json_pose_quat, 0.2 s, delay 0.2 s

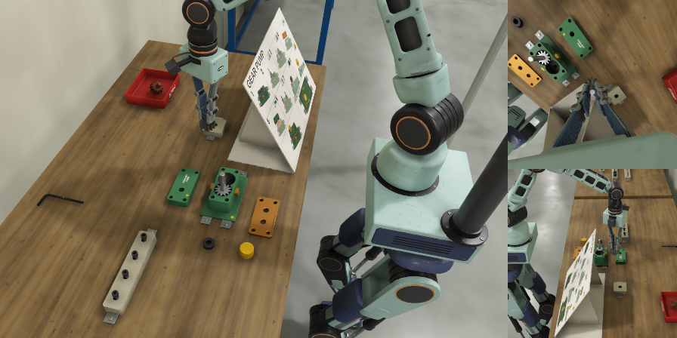R 519 -77 166, 1 -1 -100, 92 -40 1, 12. Base. Camera 254 703 822, 12 -68 -72, -98 -21 3
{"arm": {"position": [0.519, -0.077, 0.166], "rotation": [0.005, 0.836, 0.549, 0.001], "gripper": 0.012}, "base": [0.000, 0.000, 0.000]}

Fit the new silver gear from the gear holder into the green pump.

{"arm": {"position": [0.462, 0.000, 0.155], "rotation": [0.000, 0.856, 0.517, 0.003], "gripper": 0.000}}
